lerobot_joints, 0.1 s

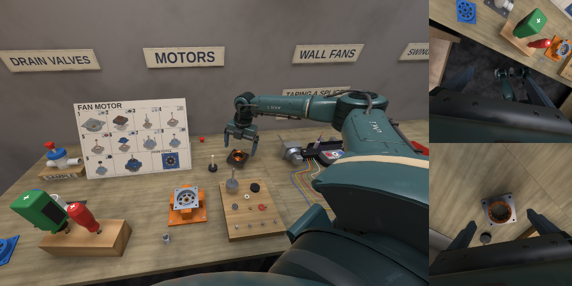R joints 88 68 -99 86 -90 79 -98, 469 -439 81, -1 0 -100, -90 -43 0, 110. L joints 69 67 -39 123 101 -107 41, 367 268 276, 13 -20 -97, -26 -95 16, 110. Torso joints 380. Base. Head -35 38. Camera 100 -50 521, 65 -45 -61, -57 -82 0
{"right_j1.pos": 88.0, "right_j2.pos": 68.1, "right_j3.pos": -99.3, "right_j4.pos": 85.6, "right_j5.pos": -89.6, "right_j6.pos": 79.1, "right_j7.pos": -97.8, "right_grip.pos": 100, "left_j1.pos": 68.9, "left_j2.pos": 66.9, "left_j3.pos": -38.9, "left_j4.pos": 123.3, "left_j5.pos": 101.3, "left_j6.pos": -107.0, "left_j7.pos": 41.2, "left_grip.pos": 100, "t1.pos": 380.0, "forward.pos": 0.0, "left.pos": 0.0, "turn_left.pos": 0.0, "pan.pos": -35.0, "tilt.pos": 37.9}

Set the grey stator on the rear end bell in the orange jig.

{"right_j1.pos": 86.9, "right_j2.pos": 67.8, "right_j3.pos": -99.5, "right_j4.pos": 85.2, "right_j5.pos": -89.9, "right_j6.pos": 77.8, "right_j7.pos": -97.9, "right_grip.pos": 100, "left_j1.pos": 68.9, "left_j2.pos": 66.8, "left_j3.pos": -39.0, "left_j4.pos": 123.2, "left_j5.pos": 101.3, "left_j6.pos": -107.1, "left_j7.pos": 41.2, "left_grip.pos": 100, "t1.pos": 380.0, "forward.pos": 0.0, "left.pos": 0.0, "turn_left.pos": 0.0, "pan.pos": -35.0, "tilt.pos": 37.9}
